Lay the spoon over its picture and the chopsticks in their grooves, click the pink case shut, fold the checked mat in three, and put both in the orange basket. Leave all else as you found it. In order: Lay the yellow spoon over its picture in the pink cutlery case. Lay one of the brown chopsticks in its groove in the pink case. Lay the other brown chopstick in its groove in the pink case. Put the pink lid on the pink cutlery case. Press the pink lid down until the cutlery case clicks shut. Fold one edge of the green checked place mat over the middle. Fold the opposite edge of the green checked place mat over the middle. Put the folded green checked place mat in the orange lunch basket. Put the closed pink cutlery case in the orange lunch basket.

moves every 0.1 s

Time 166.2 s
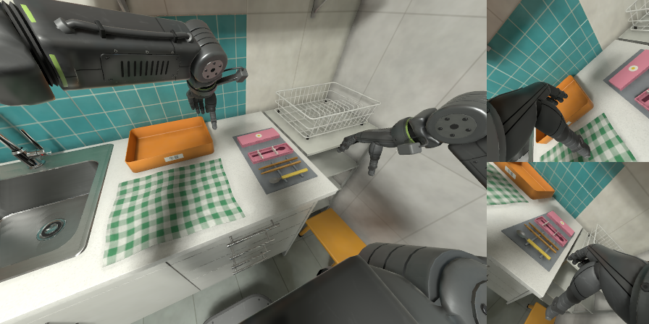C545 R576580329500600500459500591081t513490603i518589604m503590605r489590602l476588586e622569252 L474562354500600500541500409081t513510603i518411604m503410605r489410602l476412586e437511272

R499499499 L499499498
R499497498 L499497498
R499491498e500492500 L499492498e501493501
R499483498e500484500 L500483499e501485501
R500474499e500476500 L500475498e501477501
R500468499e500472502 L500468498e502473500
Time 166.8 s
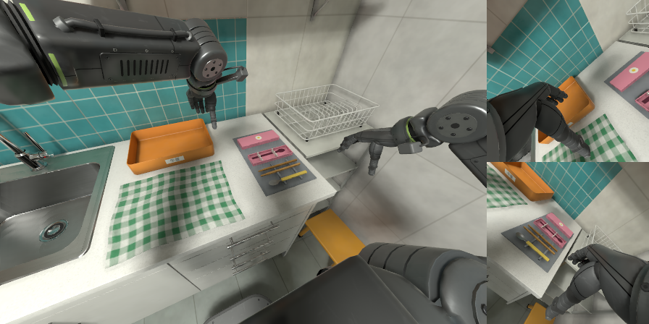C545 R576579329500600500459500591081t513490603i518589604m503590605r489590602l476588586e622569252 L474561354500600500541500409081t513510603i518411604m503410605r489410602l476412586e437511271

R500467499e500471503 L499467498e502472500
R499468498e500471502 L499467499e502472500
R499471498e500472501 L499471499e501473501
R499471498e500472500 L499472498e501473501
R500472499e500473500 L499473498e501474501
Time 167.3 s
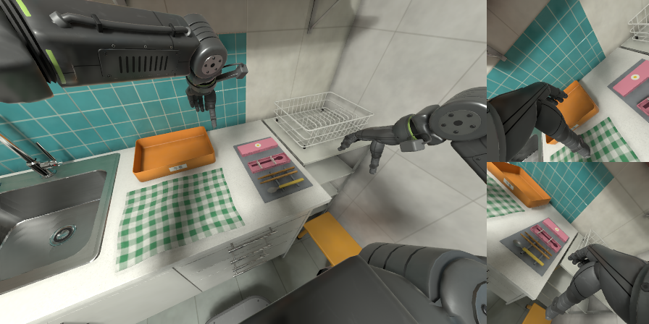C545 R576578329500600500459500591081t513490603i518589604m503590605r489590602l476588586e622569253 L474560354500600500541500409081t513510603i518411604m503410605r489410602l476412586e438511271

R500472499e500473500 L499473498e501474501
R499473499e500473500 L500473498e501474501
R499477498e500473498 L500476498e501474502
R499483498e500478497 L500483498e501480502
hold
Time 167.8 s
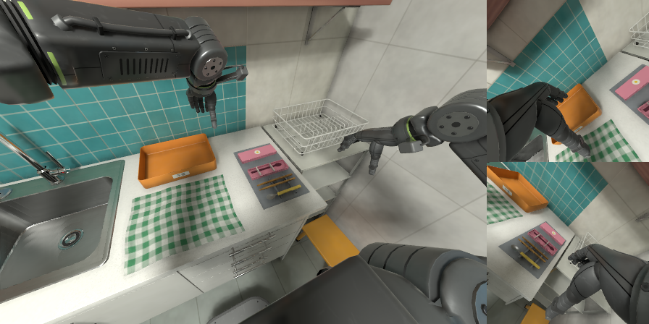C545 R576579329500600500459500591081t513490603i518589604m503590605r489590602l476588586e622569253 L474561354500600500541500409081t513510603i518411604m503410605r489410602l476412586e437511271

hold
L499498499
hold
hold
hold
hold
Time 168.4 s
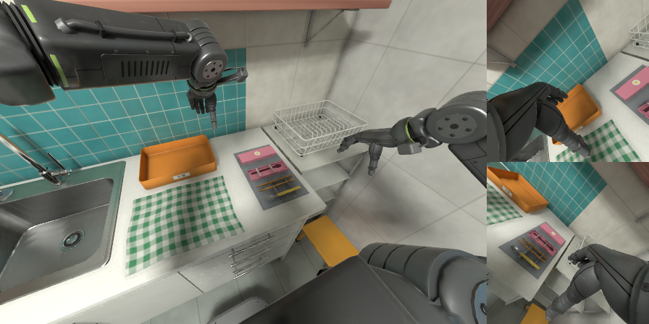C545 R576580329500600500459500591081t513490603i518589604m503590605r489590602l476588586e622569252 L474562354500600500541500409081t513510603i518411604m503410605r489410602l476412586e437511272

B507500498
B519500493
B527499490
B527499491
B518500494
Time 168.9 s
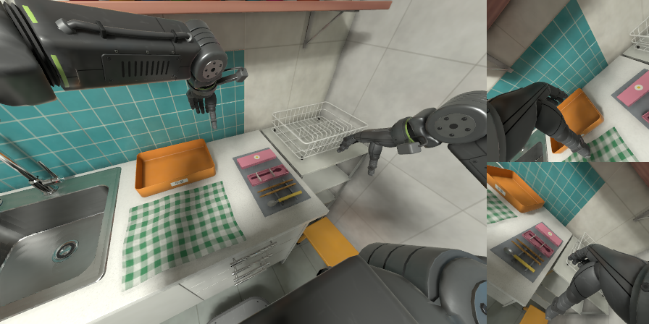C545 R576580329500600500459500591081t513490603i518589604m503590605r489590602l476588586e622569252 L474562354500600500541500409081t513510603i518411604m503410605r489410602l476412586e438511272

hold
hold
hold
hold
hold
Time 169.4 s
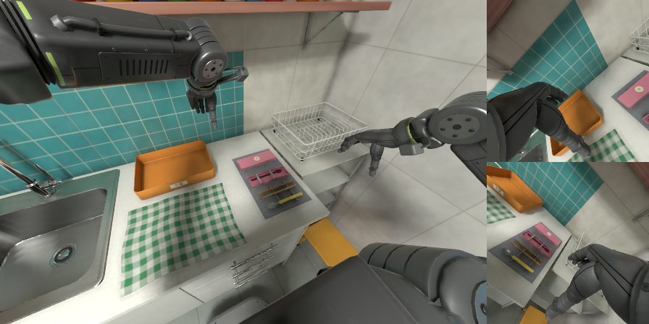C545 R576579329500600501459499591081t513490603i518589604m503590605r489590602l476588586e621570254 L474561354500600501541501409081t513510603i518411604m503410605r489410602l476412586e437511273

hold
hold
hold
hold
hold
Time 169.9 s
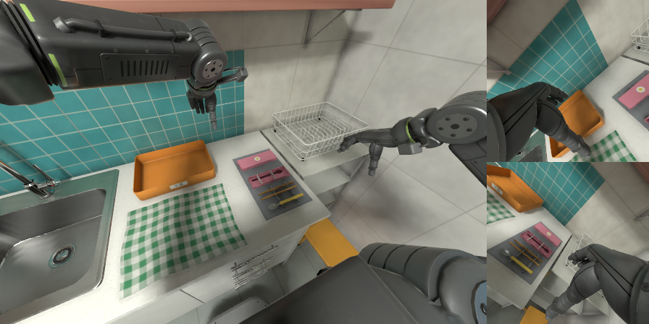C545 R576579329500600500459500591081t513490603i518589604m503590605r489590602l476588586e622569252 L475561354500600500541500409081t513510603i518411604m503410605r489410602l476412586e437511271

hold
hold
hold
hold
R498500498
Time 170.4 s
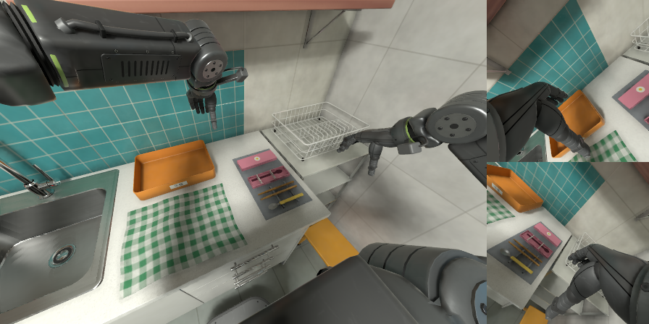C545 R576580329500600500459500591081t513490603i518589604m503590605r489590602l476588586e622569252 L474562354500600500541500409081t513510603i518411604m503410605r489410602l476412586e437511271

R495501499500498501500
R490503502500497503500e499506507
R485506504500495504500e497510513
R479507506500494505500e497512516
R474508507500492505500e497513518
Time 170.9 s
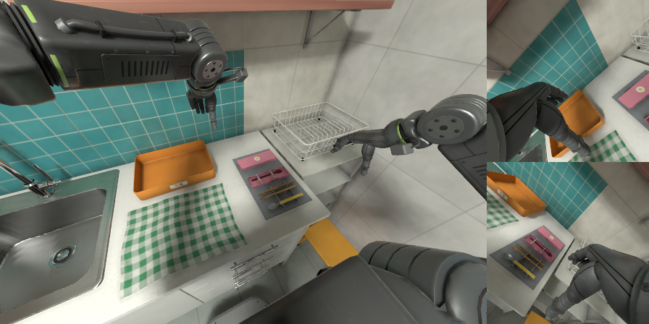C545 R572582331496600499455499589081t513490603i518589604m503590605r489590602l476588586e621572255 L474562354500600500541500409081t513510603i518411604m503410605r489410602l476412586e437511272

R469509507500490506500e496513521
R465509508501489506500e494514525
R460509508501487506500e493514528
R456507508501486506500e492512531
R453506507501485506500e491510533
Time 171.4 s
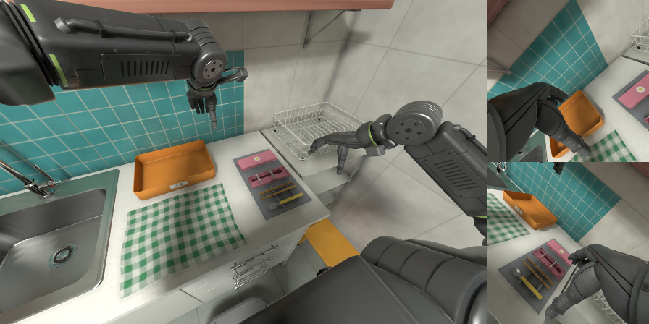C545 R557586334488599498441494581081t513490603i518589604m503590605r489590602l476588586e619577266 L474562354500600500541500409081t513510603i518411604m503410605r489410602l476412586e437511272

R451505505502484505500e489507535
R450504503502483503500e489504537
R450503501503483502500e487498538
R452503500503483500500e488494537
R456503499503484498500e489489535
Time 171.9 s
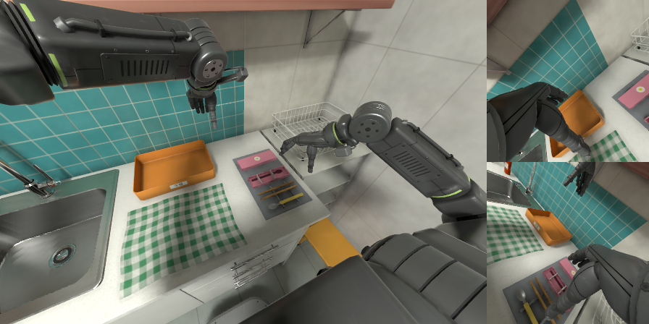C545 R537588336485599497424490564081t513490603i518589604m503590605r489590602l476588586e614577281 L474561354500600500541500409081t513510603i518411604m503410605r489410602l476412586e438511271

R461504498504485497500e489485532
R467504497504486495500e491481528
R474506497504488494500
R481507498504490493500e496475518
R489508500504492493500e497474513
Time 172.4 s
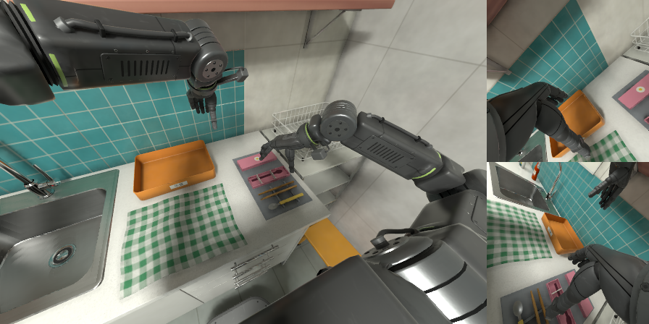C545 R524590335493600500412494548081t513490603i518589604m503590605r489590602l476588586e611569292 L475562354500600500541500409081t513510603i518411604m503410605r489410602l476412586e438511271

R497509502504495493500e500473507
R505510503503497492500e502474503
R511511503502499492500e505475498
R517511504502501493500
R521512504502503495500
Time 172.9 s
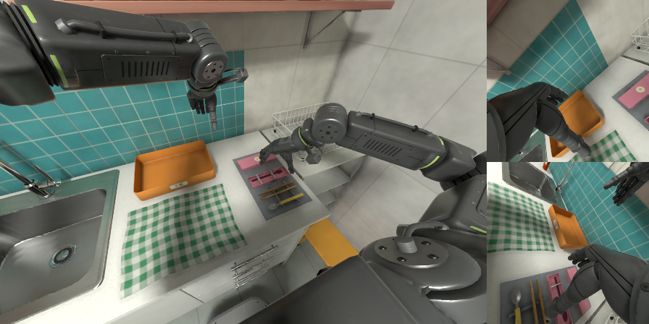C545 R526595337504600504410502544081t513490603i518589604m503590605r489590602l476588586e612559293 L475562354500600500541500409081t513510603i518411604m503410605r489410602l476412586e438511271

R523512504501504496500e509485487
R524512503500505497500e509487485
R524512502500506498500e508496484 Le502505500
R523512501500506500500e509500483 Le502502500
R521512500499506501500e509505482 Le502499501
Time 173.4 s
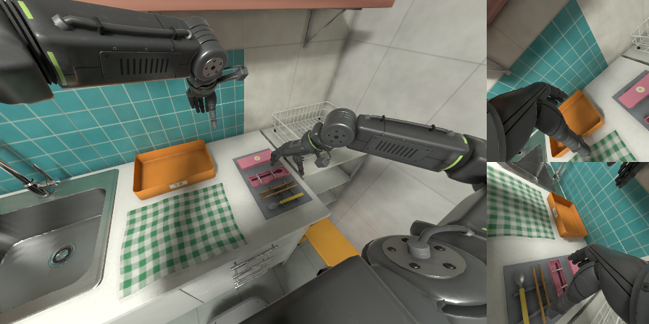C545 R536599339508600505413505550081t513490603i518589604m503590605r489590602l476588586e615553287 L475561354500600500541500409081t513510603i518411604m503410605r489410602l476412586e438511271

R519514498499506502500e508506483
R516513497498506503500e507508485 Le502500501
R512513496498505503500e505508486
R509511496498504503500e504509488 Le502501501
R507510495499503503500e502509489
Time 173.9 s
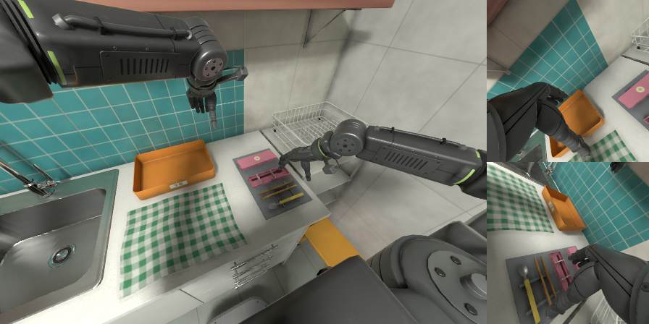C545 R542605339504600502417503556081t513490603i518589604m503590605r489590602l476588586e618556280 L475561354500600500541500409081t513510603i518411604m503410605r489410602l476412586e438510271

R505508496499503503500e503509490
R503507496499502503500e502508493
R501505497e501505497
R500504497499501502500e500504498
hold
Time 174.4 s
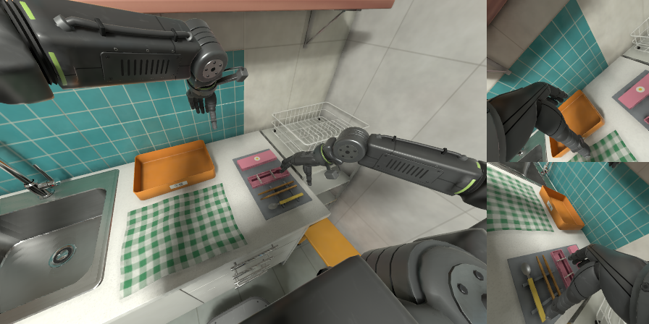C545 R544608338500600500419500559081t513490603i518589604m503590605r489590602l476588586e619559277 L474562354500600500541500409081t513510603i518411604m503410605r489410602l476412586e438511271

hold
hold
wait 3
R500498498
R499498497
hold
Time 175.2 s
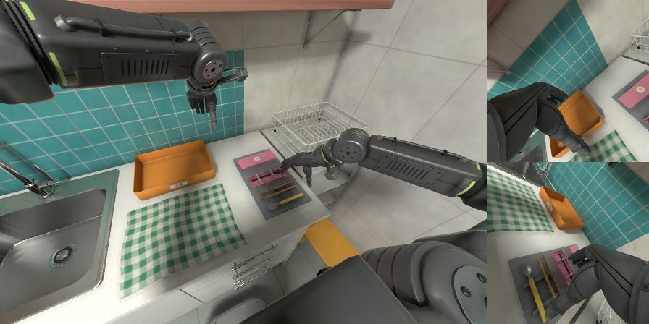C545 R544609338500600500419500559081t513490603i518589604m503590605r489590602l476588586e619560277 L475562354500600500541500409081t513510603i518411604m503410605r489410602l476412586e438511271

hold
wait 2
Lr500501500
Li501500500m501500500r500517501l501507503
Li502500500r501544489l503531505
Lm502500500r502553464l506551488
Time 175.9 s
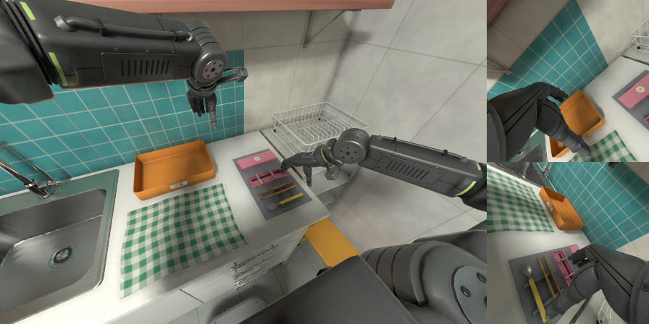C545 R544609338500600500419500559081t513490603i518589604m503590605r489590602l476588586e619560277 L475562354500600500541500409081t513510603i519411604m504410605r490443598l478433591e438511271

Lr502536457l505545464
Ll505522461
Ll501503477
Ll500499493
Lr500499496l500500497
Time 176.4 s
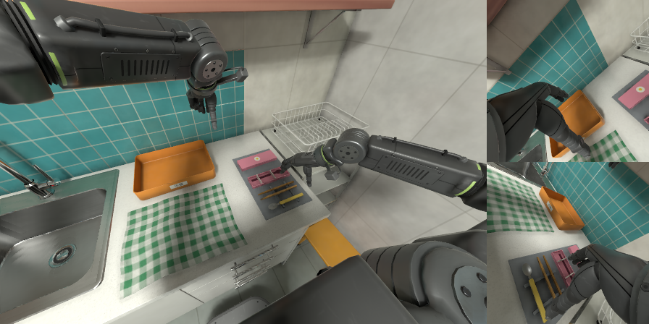C545 R544609338500600500419500559081t513490603i518589604m503590605r489590602l476588586e619560277 L475562354500600500541500409081t513511603i520411604m506410605r492467559l483467551e438511271

Rr500499500 Ll500500499
Ri501500500m501500500r500483501l501493503 Ll500500499
Ri502500500r501456489l503469505
Rm502500500r502447464l506449488
Rr502465456l505455464
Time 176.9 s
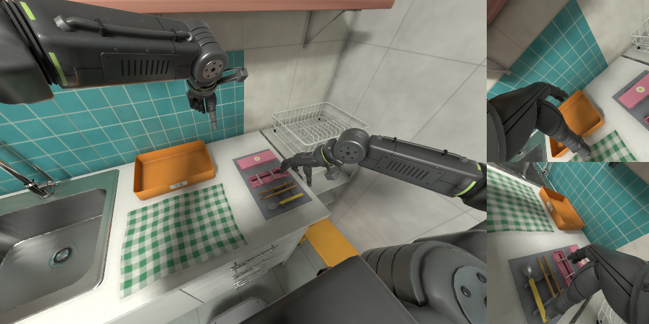C545 R544609338500600500419500559081t513490603i520589604m505590605r491537579l479543584e619560277 L475562354500600500541500409081t513511603i520411604m506410605r492466556l482467550e438511271

Rr501488467l504478461
Rl501497477
Rr500500496l500501493
R500501499t500502501i500495501m500497500r500500498l500500497
R500510499501495500500t500508501i500489501m500492500
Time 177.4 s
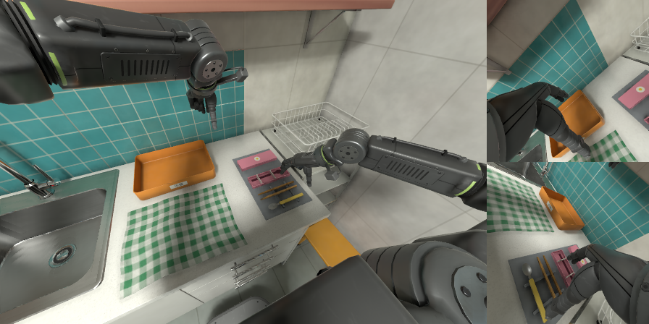C545 R544609338500600500419500559081t513491604i520586605m505588605r491533556l482533551e619560277 L475562354500600500541500409081t513511603i520411604m506410605r492466556l482467550e438511271

R500523498501490499500t500511501i500486501m500488500l500500499
R499537498500484499500t500513500i500488500m500488500
R499547498500480500500t500512500i500489500m500488500
R500549499500477500500t500512500i500489500m500488500
R500546499501476500500t500514500i500489500m500488500
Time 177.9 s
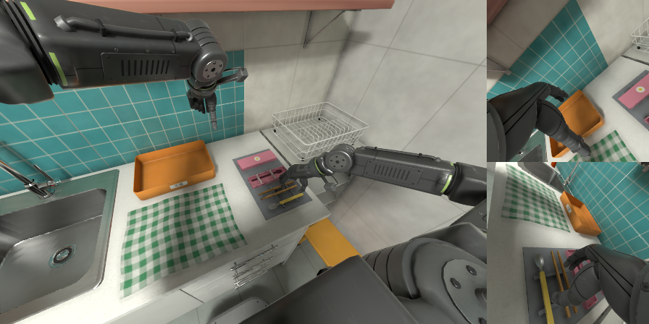C545 R544625338500600500407500536045t513510604i520566606m505569605r492533556l482533550e618559282 L475562354500600500541500409081t513511603i520411604m506410605r492466556l482467550e438511271

R500540499501476500500t500513500m500488500
R499532498501475500500i500494500m500495500
R499520498501469500500t500503500m500495500
R500510498501463500500t500499500m500499500
R499503499500454500500t500506499i500495499m500495499r500501499l500500499
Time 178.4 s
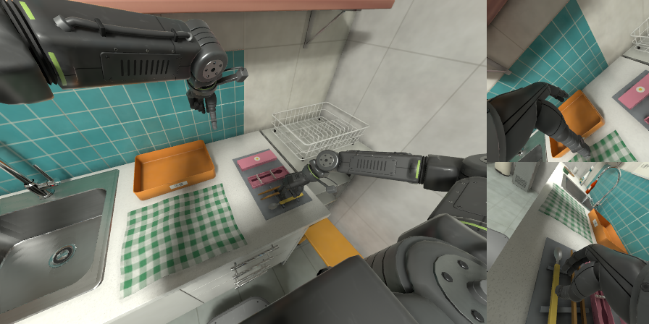C545 R544636337500600500400500494027t513519605i520558606m505559605r492533556l482533550e612559292 L474562354500600500541500409081t513511603i520411604m506410605r492466556l482467550e438510271

R499500499500448500500t500501500i500499500m500498500r500501500l501500500e476497537
R498498499500443500500t500505499i500497499m500497499r500500499
R499498499500441501500t500499500i500502500m500501500r500500501
R499498499500440501500
R499498499500441500500e464498535
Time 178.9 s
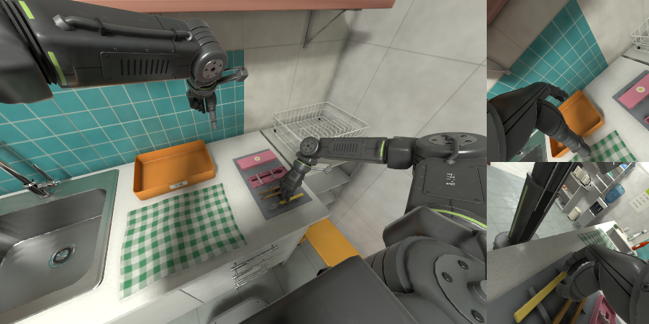C545 R544636337499600500436500423023t513522604i520557605m505558605r492534556l483533550e601558306 L475562354500600500541500409081t513511603i520411604m506410605r492466556l482467550e438510271

R499499498500441500500e462494534
R499499499500440499500e455481535 Le501502502
R499499499500440499500e449470534
R500498500501442499500r500500499e449464529
R502497500501450499500e457470521
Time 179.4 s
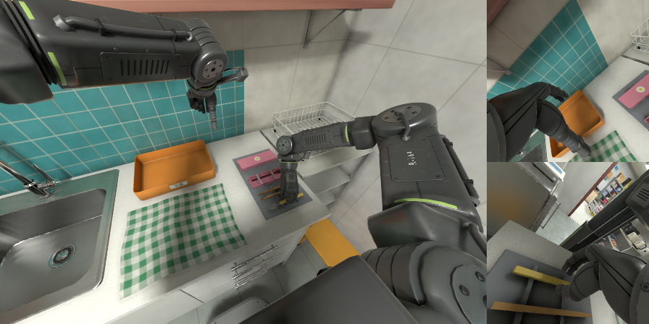C545 R543636337498600500514500401023t513522604i520558605m505558605r492534556l483533550e584550319 L475562354500600500541500409081t513511603i520411604m506410605r492466556l482467550e438510271

R502497499501461499500e467478514
R502498499500475499500
hold
hold
hold
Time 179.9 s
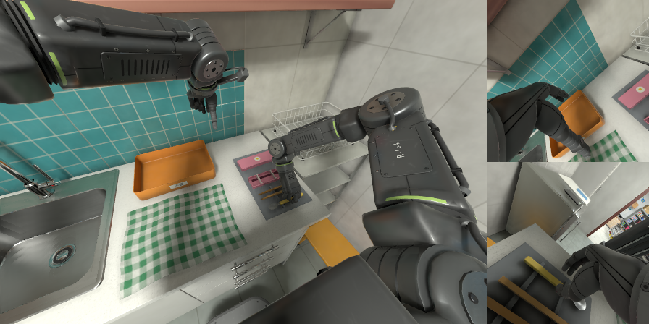C545 R544636337499600499541500409023t513522604i520558605m505558605r492534555l483533550e575545323 L475562354500600500541500409081t513511603i520411604m506410605r492466556l482467550e438510271

hold
hold
R499506498
R499513498501500500500
R499517498
R499517498
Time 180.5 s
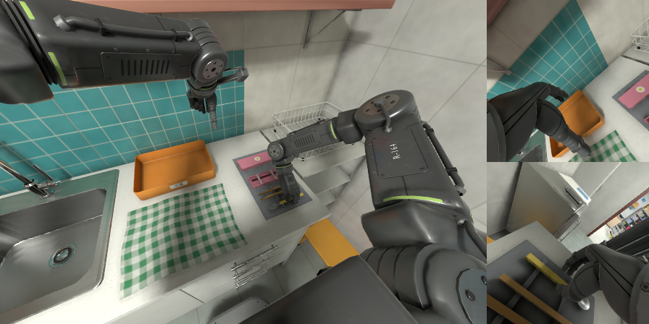C545 R544639337499600500541500409023t513522604i520558605m505558605r492534555l483533550e574547324 L475562354500600500541500409081t513511603i520411604m506410605r492466556l482467550e438510271

R499512499
hold
hold
Rt500502500i500498500m500498500
R500499498t500504500i500496500m500496500
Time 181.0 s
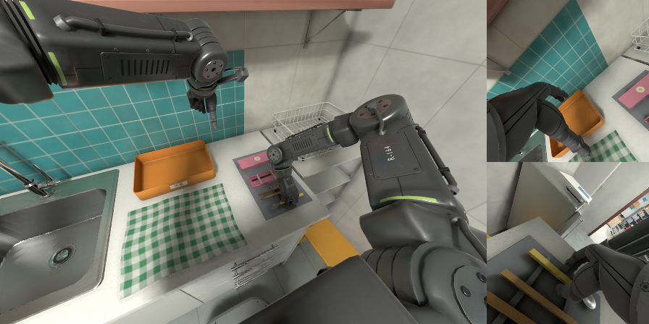C545 R544643337499600500541500409023t513522604i520557605m505557605r492534555l483533550e574549324 L475562354500600500541500409081t513511603i520411604m506410605r492466556l482467550e438510271

Ri500496500m500496500
Rt500503500i500496500m500496500
Rt500503500i500496500m500496500
Rt500503500i500496500m500496500
Rt500503500i500495500m500496500
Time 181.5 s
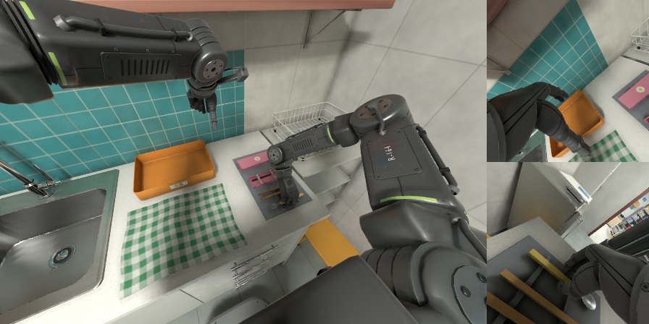C545 R544643337499600500541500409011t513527604i520551605m505551605r492534555l483533550e574549324 L475562354500600500541500409081t513511603i520411604m506410605r492466556l482467550e438510271

Rt500503500i500495500m500495500
Rt499500500i500499500m500499500
Rt500505499i500498499m500499499l500500499
Rt501510497i499497498m500497498r500500497l500500498
Rt501511496i499496498
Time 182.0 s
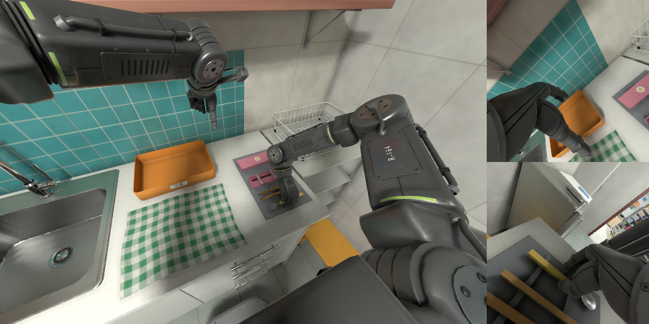C545 R544643337499600500541500409008t513528604i520549605m506549605r492534554l482533549e574549324 L475562354500600500541500409081t513511603i520411604m506410605r492466556l482467550e438510271

R499498499500501499500t501511497i499494498m499495498l501500498
R499489499500505499500r500500498l501500498
R499482499500511500500t501509497r500500498e507491496
R500483499501523500500r500500498l500500498
R500489499501536500500e523504490
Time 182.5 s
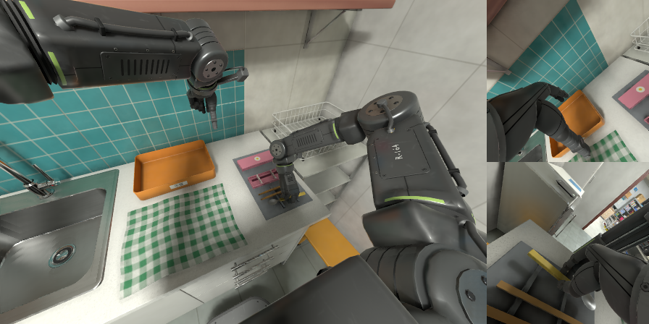C545 R544638337500600501526501403008t513528604i520549605m505549605r492534551l483533546e576546323 L475561354500600500541500409081t513511603i520411604m506410605r492466556l482467550e438510271

R500495499500549500500t501510497m500495498r500500498l500500498e533515485
R500498498500558501500e544522477
R500499498500563501500e550526470
R500499499500565501500r500501498l500501499e551526463 Le501501501
R500498499500566500500e548524458
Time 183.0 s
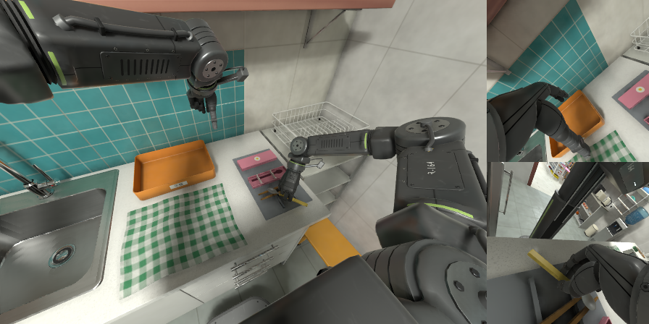C545 R543638337500600501446501416008t513528604i520549605m505549605r492534548l482533544e593554313 L475561354500600500541500409081t513511603i520411604m506410605r492466556l482467550e438510271

R501498499500566500500
R501498499501566500500
R500498499501566501500
R500499499501566501500
R499499499501565501500
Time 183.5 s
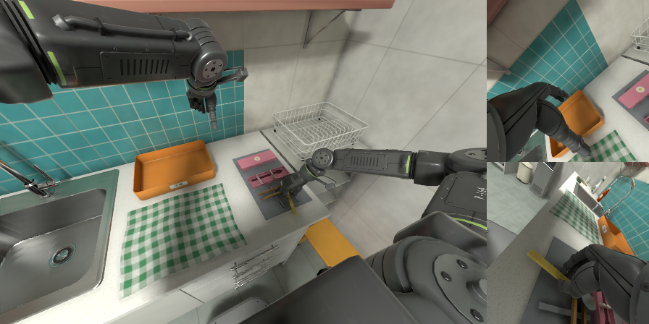C545 R544638338503600500400503495008t513528604i520549605m505549605r492534548l482534544e610559296 L475561354500600500541500409081t513511603i520411604m506410605r492466556l482467550e438510271

R498498498501556502500
R496496500502545502500
R490493510502535502500
R484490524501529502500
R478492538501526501500
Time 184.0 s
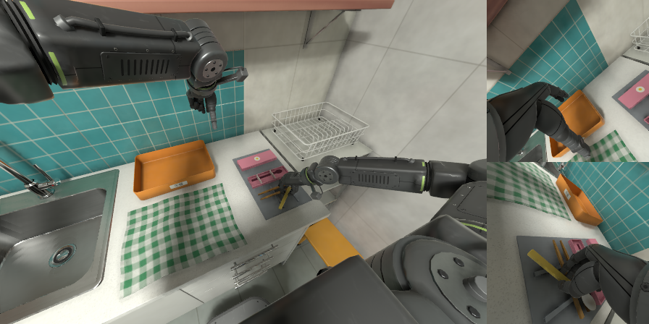C545 R541636343501600500414501551008t513528604i520549605m505549605r492534548l482534544e614559290 L474561354500600500541500409081t513511603i520411604m506410605r492466556l482467550e438511271

R474495547501525501500e475497541
R472497551501525500500e468497545
R472498551501525500500e465497544
R474498546501525500500
R477499540501525500500
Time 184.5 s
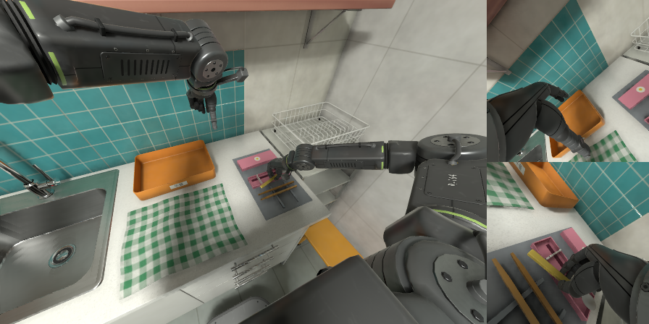C545 R530636362501600500437501578008t513528604i520549605m505549605r492534548l482534544e602558306 L475562354500600500541500409081t513511603i520411604m506410605r492466556l482467550e438510271

R481500532501525500500
R485501525501524500500
R490500516501517500500
R495500507
R498499502501504500500
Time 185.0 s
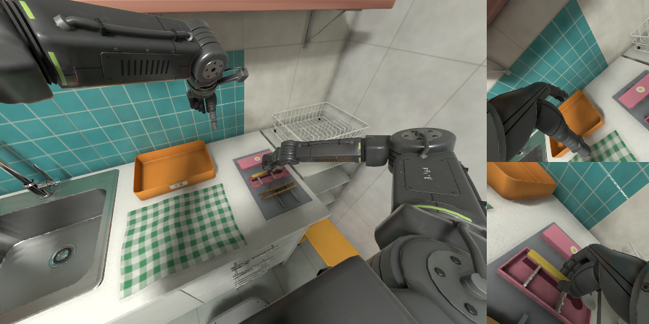C545 R526636371501600500459500591008t513528604i520549605m505549605r492534548l482534544e593560313 L475562354500600500541500409081t513511603i520411604m506410605r492466556l482467550e438510271

hold
hold
hold
R500501498500499502500
R500503499499498503500
R501505499498498504500
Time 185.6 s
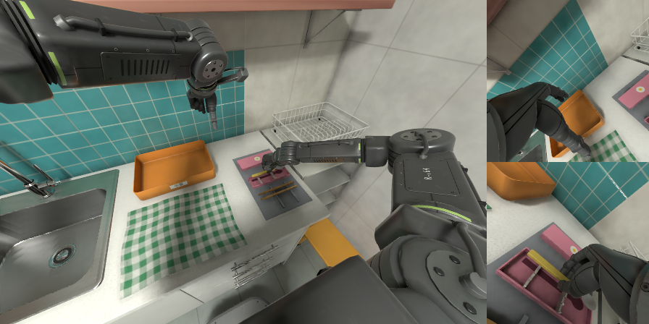C545 R526637371500600500459500591008t513528604i520549605m505549605r492534548l482534544e593560313 L475562354500600500541500409081t513511603i520411604m506410605r492466556l482467550e438510271

R501505499498498504500
hold
hold
R499503498
R499505498t501508498i499496499m500497499r500501500l500501500
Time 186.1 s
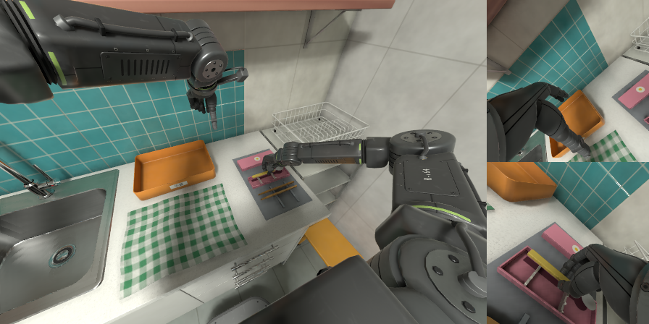C545 R526639371496600498457500590008t513528604i520549605m505549605r492534548l482534544e594561313 L475562354500600500541500409081t513511603i520411604m506410605r492466556l482467550e438510271

R499505498t500503500i500499500m500499500
Rt500499500i500501500m500501500r500499500l500499500
Rt500499500i500501500r500499500l500499500
Rt500498499i500502499m500502499
Ri500502500
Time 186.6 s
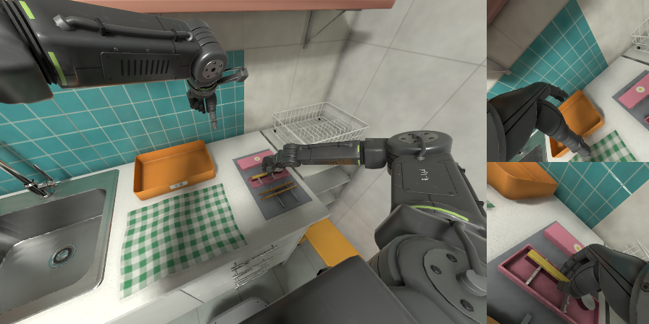C545 R526640371496600498457500590011t513526604i520550605m505550605r492534548l482533544e593562313 L475562354500600500541500409081t513511603i520411604m506410605r492466556l482467550e438510271

Rt500499500i500501500m500501500
Rt500500501i500502500m500502500r500500502l500500501
R500498498r500501504l500501503
R500491497500500499500m500501500r500500504l501499504
R502483494l500500502
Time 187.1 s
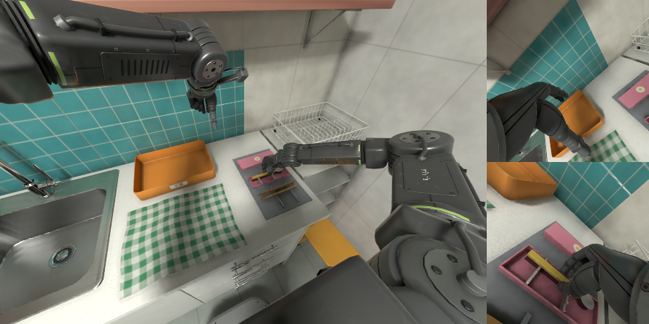C545 R526639371497600498457500590014t513526605i520553605m505553605r492534552l482533547e594561313 L475562354500600500541500409081t513511603i520411604m506410605r492466556l482467550e438510271

R507483483501501498500r499500502l500500501
R514487471501501498500l500500501
R518493463501501498500r500500502
R519497461501501498500l500500501
R516500467501501498500r500500502l500500501
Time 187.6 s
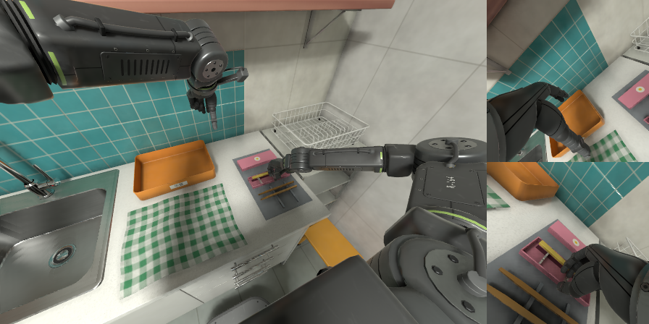C545 R532635359499600500458500591014t513526605i520553605m505553605r492534554l482533548e602560306 L475562354500600500541500409081t513511603i520411604m506410605r492466556l482467550e438510271

R512502474500501498500l500500501
R507503484l500500501
hold
Rl501500501
hold
hold
